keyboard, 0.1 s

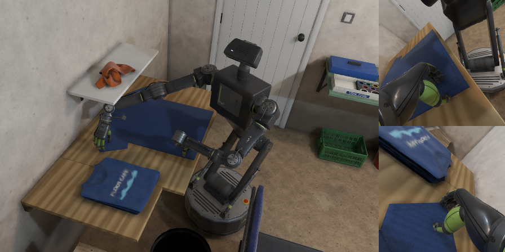R -396 1302 1317, 2 100 2, -32 2 -95, 50, tips 15 14 124, 21 79 125, 4 80 125, -12 80 122, -28 82 109. L 70 1299 1290, 0 100 0, -29 0 -96, 41, tips 15 -19 125, 21 -75 125, 4 -75 125, -12 -76 122, -28 -77 109. Base. Camera 1327, 5 65 76, 100 -7 0

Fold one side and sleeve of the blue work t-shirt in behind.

R> f1 L> f1 x1
